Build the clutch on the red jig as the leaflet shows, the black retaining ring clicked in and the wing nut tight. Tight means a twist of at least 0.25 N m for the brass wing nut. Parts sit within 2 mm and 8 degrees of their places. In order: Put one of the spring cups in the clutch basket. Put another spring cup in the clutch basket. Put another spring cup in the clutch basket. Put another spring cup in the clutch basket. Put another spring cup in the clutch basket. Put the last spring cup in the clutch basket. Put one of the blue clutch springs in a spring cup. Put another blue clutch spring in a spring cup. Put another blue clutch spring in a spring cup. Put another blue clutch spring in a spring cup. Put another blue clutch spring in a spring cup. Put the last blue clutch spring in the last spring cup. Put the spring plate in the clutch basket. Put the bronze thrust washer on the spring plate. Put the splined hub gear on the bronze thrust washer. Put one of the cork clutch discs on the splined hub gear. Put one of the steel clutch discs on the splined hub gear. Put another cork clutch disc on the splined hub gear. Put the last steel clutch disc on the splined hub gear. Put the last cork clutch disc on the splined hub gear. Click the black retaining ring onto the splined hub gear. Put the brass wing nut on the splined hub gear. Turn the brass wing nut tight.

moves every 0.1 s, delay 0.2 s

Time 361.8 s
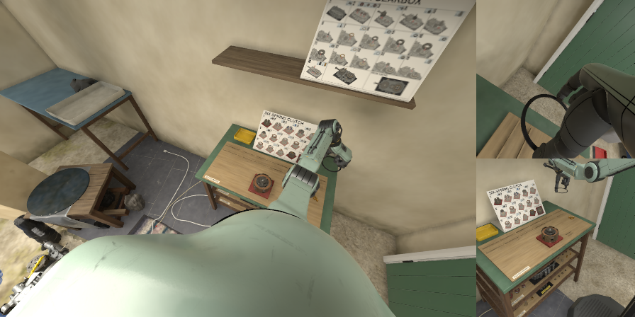C553 R634682373501600501590500457068t520497649i520613650m508554576r486552567e555626319

hold
R494519498
R489517498
R484516499496500502500
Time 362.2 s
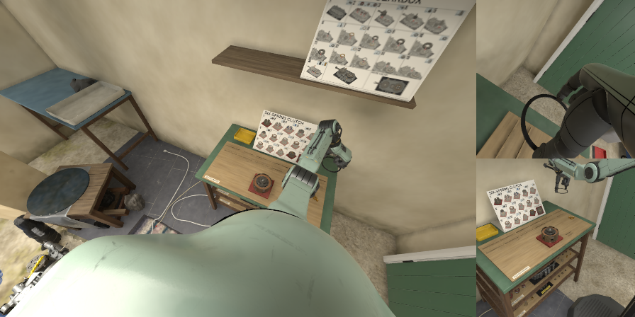C553 R634682372500600501590500457068t520497649i520613650m508554576r486552567e555626319

R481513500
R476511500498501501500
R473509500
R469507501499500501500
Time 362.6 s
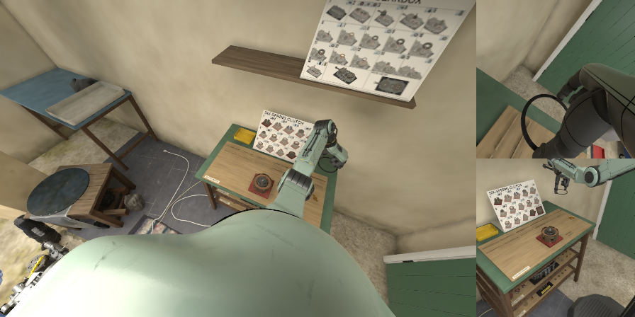C553 R627682372500600500590500457068t520497649i520613650m508554576r486552567e551631317

R466505502
R460504500500500500500
R456505500
R454509500
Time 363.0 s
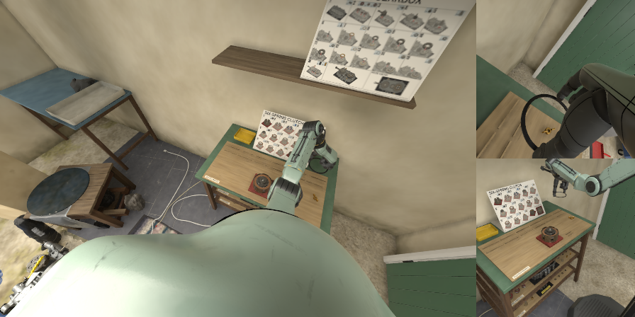C553 R613683370500600500590500456068t520497649i520613650m508554576r486552567e542639313

R454512500
R454514500
R455517500
R455519500
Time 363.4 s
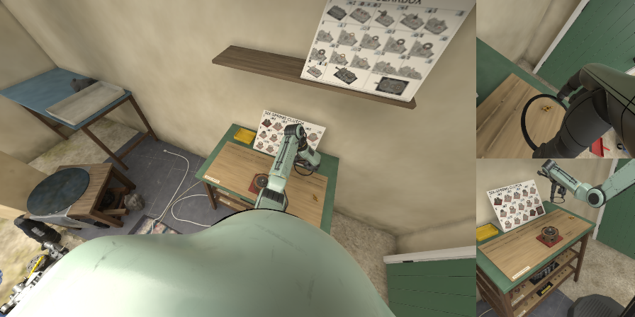C553 R592685369501600501590500456068t520497649i520613650m508554576r486552567e531648307

R456521500
R456523500
R456524500
R457524500
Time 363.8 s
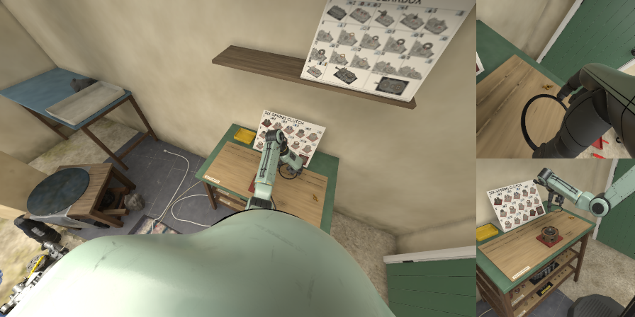C553 R572693367501600501590500456068t520497649i520613650m508554576r486552567e520654301

R459524500500499500500
R463524500
R468522501
R476519502
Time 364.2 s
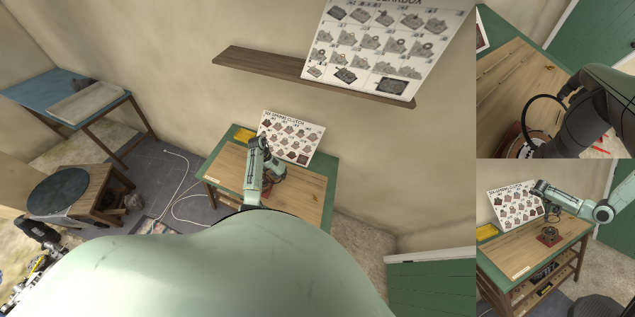C553 R554701365501600500590499456068t520497649i520613650m508554576r486552567e513657296

R484516503499500501500
R492510503
hold
hold
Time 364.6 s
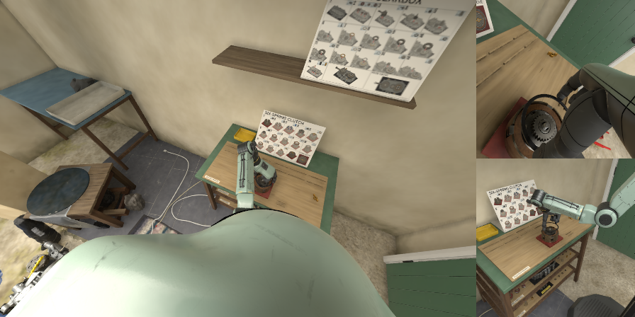C553 R541710364501600500590499457068t520497649i520613650m508554576r486552567e509658294

R500503504
hold
R499505504
R499509504
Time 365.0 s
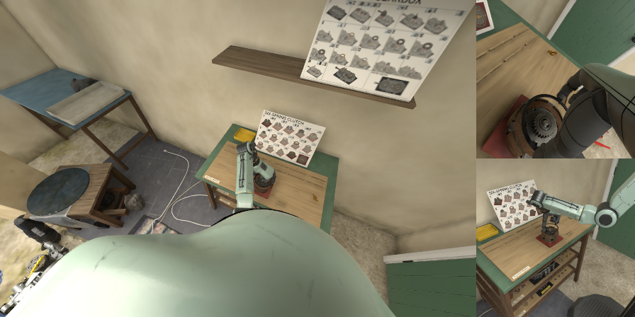C553 R540710364500600500590500457068t520497649i520613650m508554576r486552567e509658294

R500512505
R500513505500501500500
R500513504
R500512504500500500500
